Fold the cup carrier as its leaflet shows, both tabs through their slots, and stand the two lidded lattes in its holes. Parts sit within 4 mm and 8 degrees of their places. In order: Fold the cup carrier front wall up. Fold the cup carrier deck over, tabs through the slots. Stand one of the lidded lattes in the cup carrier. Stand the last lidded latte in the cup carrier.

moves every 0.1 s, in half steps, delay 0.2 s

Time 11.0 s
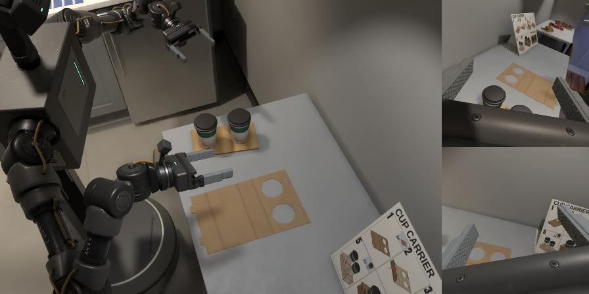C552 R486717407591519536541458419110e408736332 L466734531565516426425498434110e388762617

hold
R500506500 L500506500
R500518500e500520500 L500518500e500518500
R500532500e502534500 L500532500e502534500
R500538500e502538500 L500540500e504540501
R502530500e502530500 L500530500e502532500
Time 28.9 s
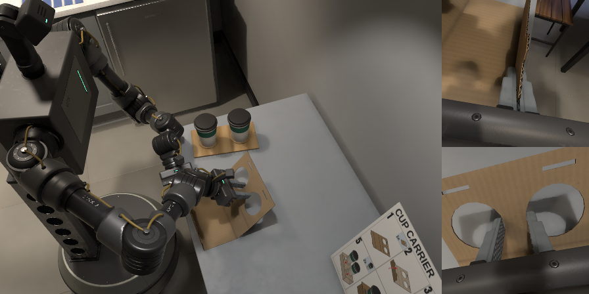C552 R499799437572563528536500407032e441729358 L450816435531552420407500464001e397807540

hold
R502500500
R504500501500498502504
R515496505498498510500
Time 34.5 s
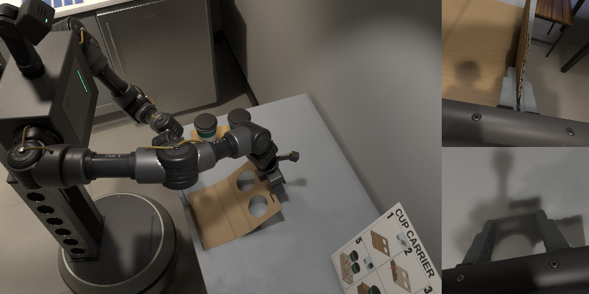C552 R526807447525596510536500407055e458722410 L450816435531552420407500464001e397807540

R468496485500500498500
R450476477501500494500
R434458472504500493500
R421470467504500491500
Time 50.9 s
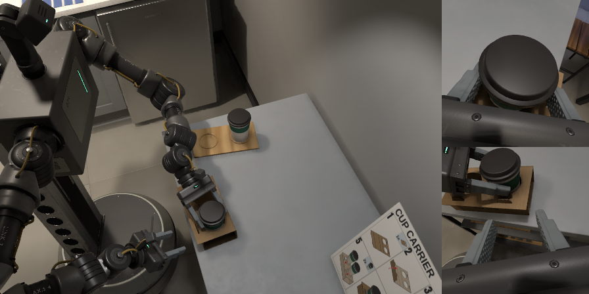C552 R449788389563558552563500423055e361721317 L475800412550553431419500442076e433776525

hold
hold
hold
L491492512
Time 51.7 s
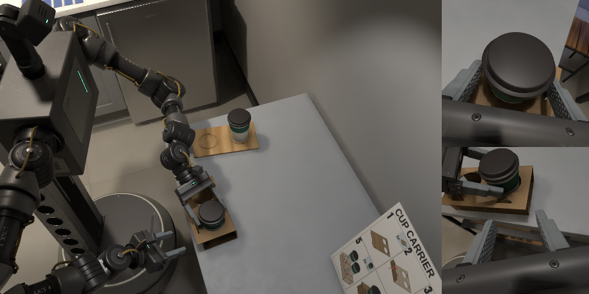C552 R449789389563558552563500423055e361721317 L472798415550553431419500442086e433777527

L465462562500500502509
L472466576500498502500
L481472590502494500500
L487480600502492500500
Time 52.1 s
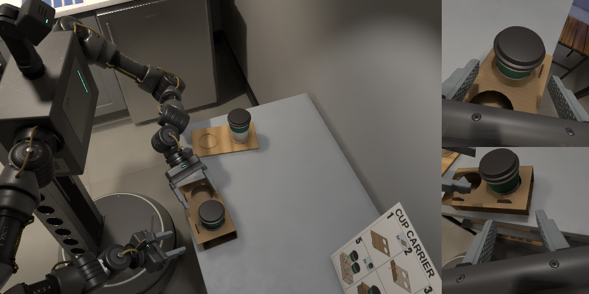C552 R449789389563558552563500423055e361721317 L465790427550553431419500441095e432779536

L490486604500492500504
L496490607500492502500
L498492610502490502500
L501494611502488500500
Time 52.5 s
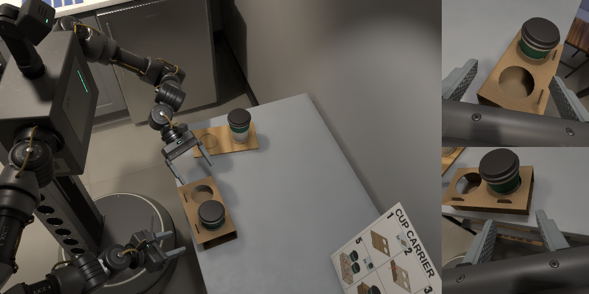C552 R449789389563558552563500423055e361721317 L462786448554553434422500437099e431780549

L506496608500488500503
L510496608500488502500
L514498611500486502500
L518498610500484500500
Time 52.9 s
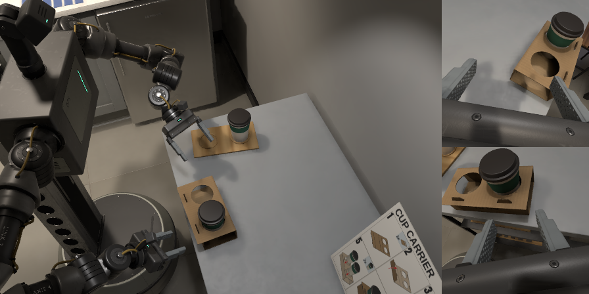C552 R449789389563558552563500423055e361721317 L463785471559553439428500431102e430776568

L520500610500482500504
L524498609500480500500
L527500606500478500500
L533500597500474500500
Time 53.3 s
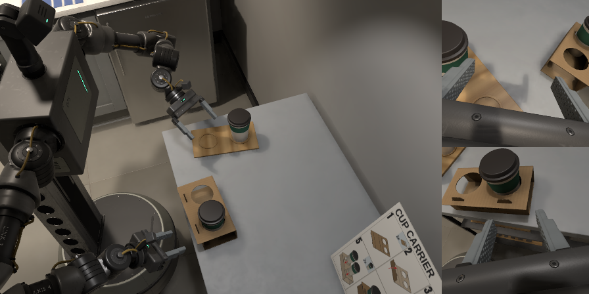C552 R449788389563558552563500423055e361721317 L467784494565553446436500423106e422773588

L534502583502472500504
L532502560500474500500
L527502536500478500500
L515502515500486500500
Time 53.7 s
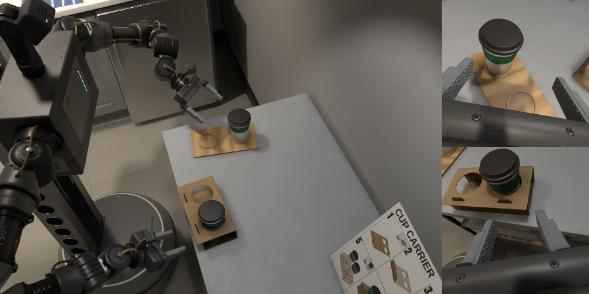C552 R449788389563558552563500423055e361721317 L473784513574553459452500413110e414770601

hold
L500500500
hold
L502502500
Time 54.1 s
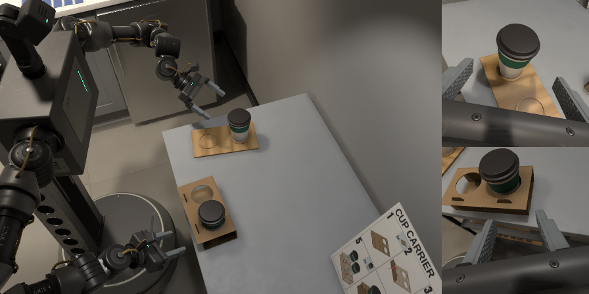C552 R449789389563558552563500423055e361721317 L476784516577553465459500409110e415769601

L509508496
L521514488
L537522481
L548530477500498500493
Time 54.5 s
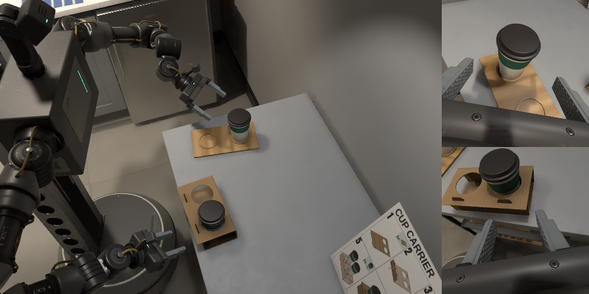C552 R449788389563558552563500423055e361721317 L478786516577553465459500409110e414770601

L554536477
L556536477500500498487
L552534478
L545530479
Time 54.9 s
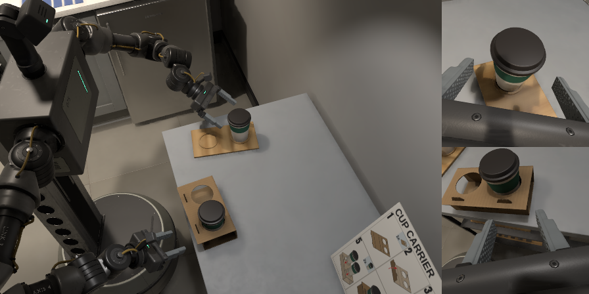C552 R449788389563558552563500423055e361721317 L488792511577554466460500409102e413779594

L534522485
L522516490
L511508496
L502502498500500500497
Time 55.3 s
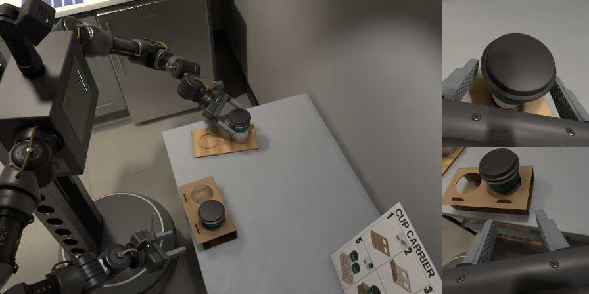C552 R449789389563558552563500423055e361721317 L497798507577553465459500409097e413784587

hold
hold
hold
hold
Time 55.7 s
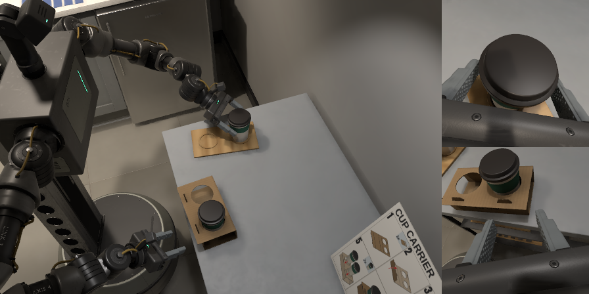C552 R449788389563558552563500423055e361721317 L497799506577553465459500409094e413784586

L500500500500500500496
hold
L500500500500500500496
hold
L500500500500500500496
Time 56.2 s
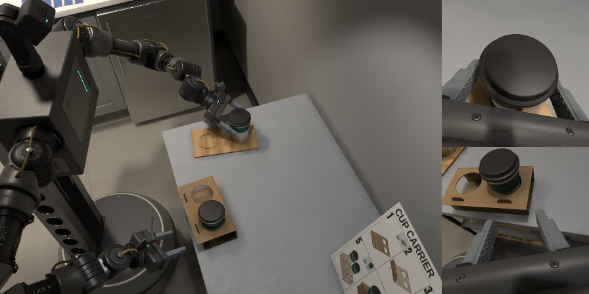C552 R449788389563558552563500423055e361721317 L498799506577553465459500409086e413784586

hold
L500500500500500500496
hold
L500500500500500500496
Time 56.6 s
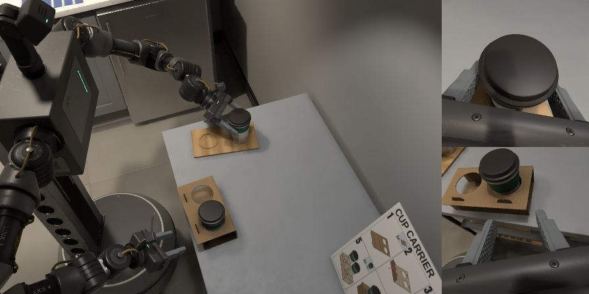C552 R449788389563558552563500423055e361721317 L498799506577553465459500409078e413784586

hold
L500500500500500500496
hold
L500492500
L500482500
L500468500
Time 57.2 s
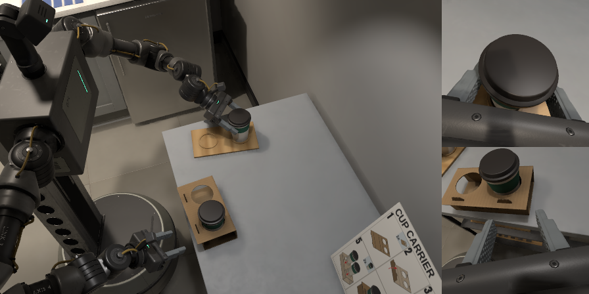C552 R449788389563558552563500423055e361721317 L498799506577553466459500409076e413784586

L500458500
L500456500
L500466500
L500478502
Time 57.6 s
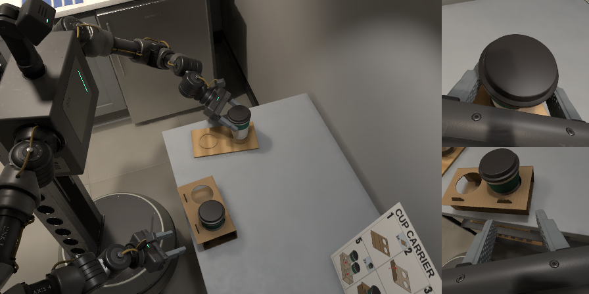C552 R449788389563558552563500423055e361721317 L498794506577553466459500409076e416781586

hold
L498496500
hold
hold
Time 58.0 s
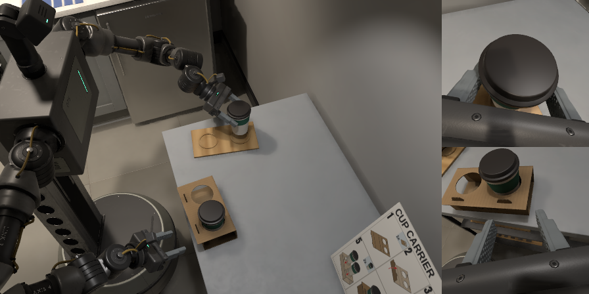C552 R449788389563558552563500423055e361721317 L498789507577553466459500409076e419778586

hold
L493494484498504498500
L489488465498512498500
L484478441500518500500
L481472425500524500500e535488458
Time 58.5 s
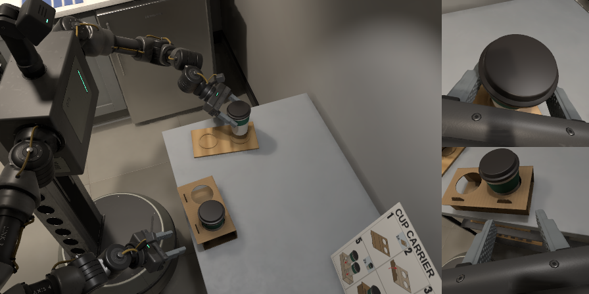C552 R449788389563558552563500423055e361721317 L497788505577553465458500409076e419779585

L474468411500524500500
L469468406500524500500
L463466404500522500500
L460470406500518500500
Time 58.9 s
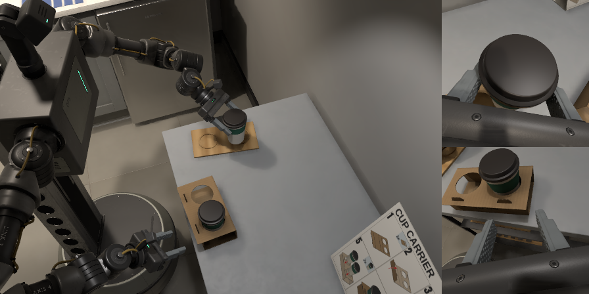C552 R449789389563558552563500423055e361721317 L493784491571553453445500417076e426777578

L458472407500516500500
L454476407500516500500
L451482410500516500500
L449486410500516500500
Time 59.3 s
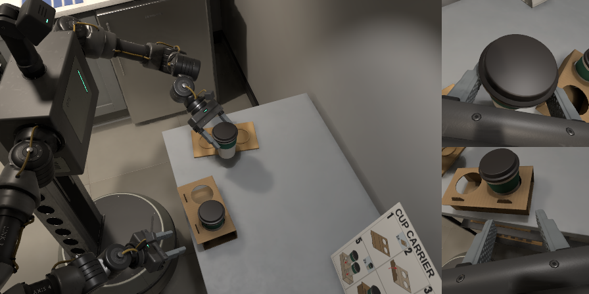C552 R449788389563558552563500423055e361721317 L485777470563553444434500425076e434772564

L447492411500516500500
L449498414500514500500
L454510427498514500500e488520442
L459518440498514500500
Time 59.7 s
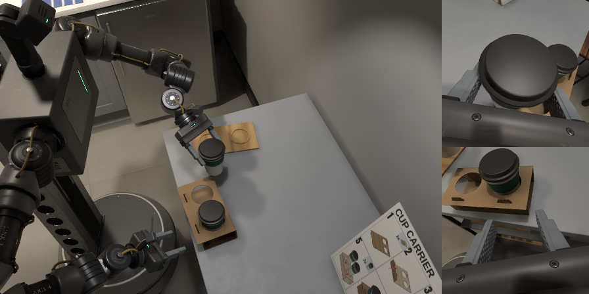C552 R449788389563558552563500423055e361721317 L474775451556553437425500433076e439770549

L472522459498510500500
L483518476500508500500
L492512490
hold
